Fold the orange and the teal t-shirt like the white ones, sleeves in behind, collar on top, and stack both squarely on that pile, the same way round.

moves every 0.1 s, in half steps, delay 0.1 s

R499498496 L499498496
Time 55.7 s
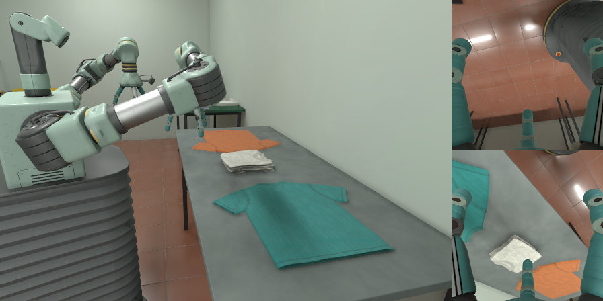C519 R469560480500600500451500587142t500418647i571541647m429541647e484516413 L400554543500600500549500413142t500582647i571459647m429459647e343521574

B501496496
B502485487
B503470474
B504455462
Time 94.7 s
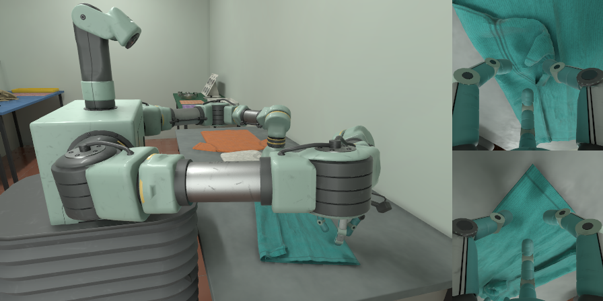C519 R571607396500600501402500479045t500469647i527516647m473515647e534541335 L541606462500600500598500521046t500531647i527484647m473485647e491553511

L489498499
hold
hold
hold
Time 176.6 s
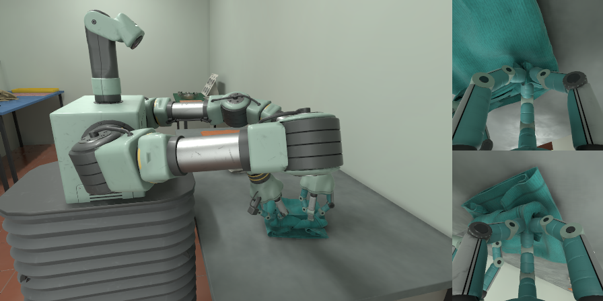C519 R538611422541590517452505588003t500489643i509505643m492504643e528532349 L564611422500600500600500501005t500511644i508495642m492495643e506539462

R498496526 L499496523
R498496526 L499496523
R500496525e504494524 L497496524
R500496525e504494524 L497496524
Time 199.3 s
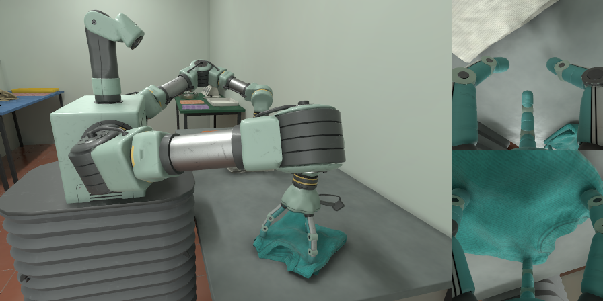C519 R544613397491599490431487428142t500417645i569540647m431540647e525529341 L534595509500600500598500521056t500536647i531483647m469482647e472516539

Rt500504502
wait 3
Rt500501500
hold
hold
Rt500501500
Rt500501500
Rt500499500
Rt500500501
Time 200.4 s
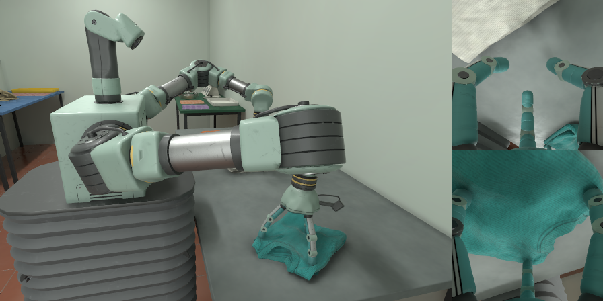C519 R543613396492599491431488428142t500418647i571541647m429541646e525529340 L534595509500600500598500521056t500536647i531483647m469482647e472516539

R497502499501500497500t500501500
R497506499508500493500t500501500
R497512499513500487500
R497514497517500486500
R496510499513494487500
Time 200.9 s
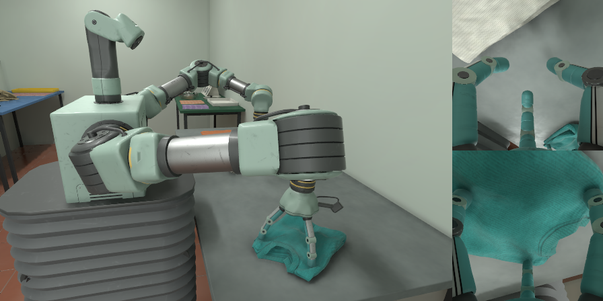C519 R543614396496600495431494428142t500419647i571541647m429541646e524530337 L534595509500600500598500521056t500536647i531483647m469482647e473516539

R497506503508482493500
R497502509503472497500
R497502511500464500500
R496502514500462500500i500499500
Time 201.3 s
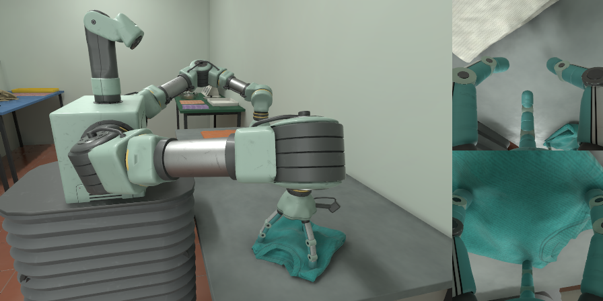C519 R543615397500600500438500422142t500419647i572542646m428541646e523531334 L534595509500600500598500521056t500536647i531483647m469482647e473516539

R497502516500460500500t500499500
R496502520500460500500m501501501
R495500525500460500500i498498501
R495500529500460500500i498497501m502501501e510494532
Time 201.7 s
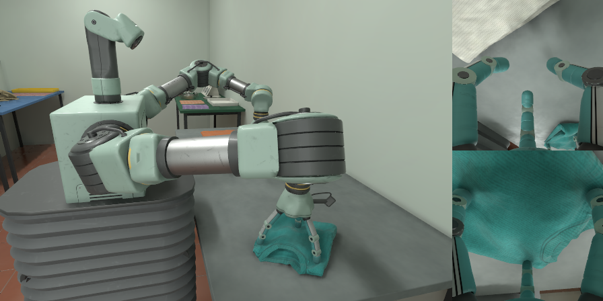C519 R543615400500600500456500410142t500418647i572543646m428541646e524530337 L534595509500600500598500521056t500536647i531483647m469482647e473516539

R494500533502458499500e511496534
R494502540502456499500i498497501m502500500e512492544
R494500546502456499500e513496546
R494500552500454500500i498497502e515500552 L496498501
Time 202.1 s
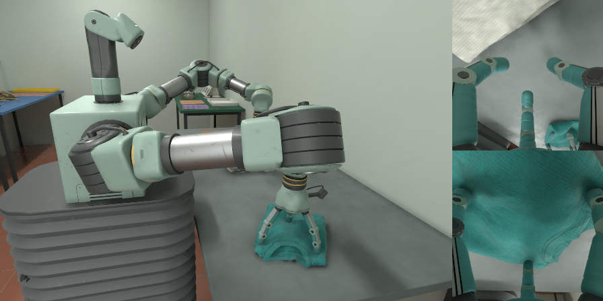C519 R542615406500600500479500402142t500418647i571542646m429543646e525529342 L534595509500600500598500521056t500536647i531483647m469482647e473516539

R493500557500454500500m502498501e515502558 L496498506
R493502563502452499500e515508560 L493496511500498500500
R490502568502452499500m501498501e513502565 L492496513
R490500575502452499500m501497501e512506572 L490496516
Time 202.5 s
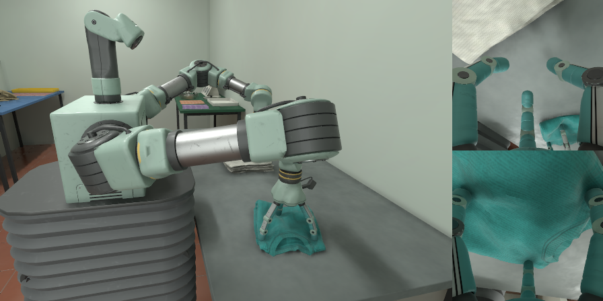C519 R542615415500600499504499400142t500418647i572541646m429542646e527528351 L534595510500600500598500521056t500536647i531483647m469482647e472516539

R490500579502452499500 L490498516500498500500
R489500583502450499500i497497501 L489498518e494514513
R489502583501450502500 L488498521e490518516
R488502586501450502500 L486496523500498500500e488516516
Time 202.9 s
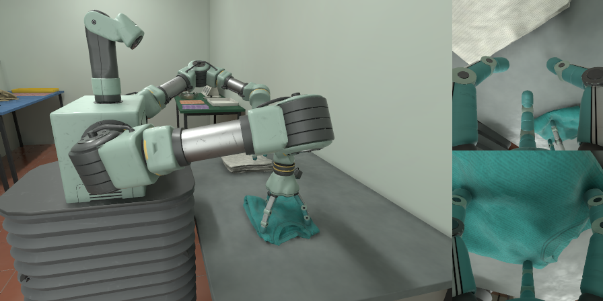C519 R540615428501600500531500405142t500418647i570541647m428541646e529528362 L532595513500600500597500523056t500536647i531483647m469482647e470517541

R488502588501450502500m502498501 L485496526e488512514
R489500590502448499500i499498501 L486496528
R488500588503448501500 L484496530
R488502586503448501500 L483496533500498500500
